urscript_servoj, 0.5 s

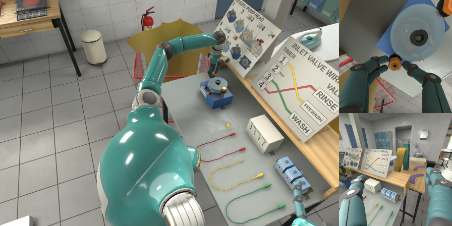R joints 11 63 65 132 99 -66 94, 376 -366 427, 88 47 -7, 48 -88 4, 126, tips 0 -75 146, 12 74 147, -12 74 147. L joints 88 83 -69 68 -82 92 -135, 525 504 138, -1 0 -100, -78 -62 0, 30, tips 0 24 146, 12 -23 146, -12 -24 147. Torso joints 457. Base. Camera -79 -435 1050, 21 61 -76, 94 -34 -1
servoj([0.1884, 1.1056, 1.1284, 2.3040, 1.7215, -1.1495, 1.6372]) # right
rq_move(0) # right
set_thumb([0.000, -0.075, 0.146]) # right
set_index([0.012, 0.074, 0.147]) # right
set_middle([-0.012, 0.074, 0.147]) # right
servoj([1.5359, 1.4406, -1.2030, 1.1835, -1.4344, 1.6098, -2.3616]) # left
rq_move(194) # left
set_thumb([0.000, 0.024, 0.146]) # left
set_index([0.012, -0.023, 0.146]) # left
set_middle([-0.012, -0.024, 0.147]) # left
set_torso([0.457])
set_base([0.000, 0.000, 0.0000])

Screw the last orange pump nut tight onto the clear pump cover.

servoj([0.1890, 1.1063, 1.1294, 2.3035, 1.7222, -1.1499, 1.6373]) # right
servoj([1.5419, 1.4332, -1.2052, 1.1732, -1.4329, 1.6140, -1.2695]) # left
rq_move(186) # left
set_thumb([0.000, 0.027, 0.146]) # left
set_index([0.012, -0.025, 0.146]) # left
set_middle([-0.012, -0.025, 0.147]) # left
set_base([0.000, 0.000, -0.0002])
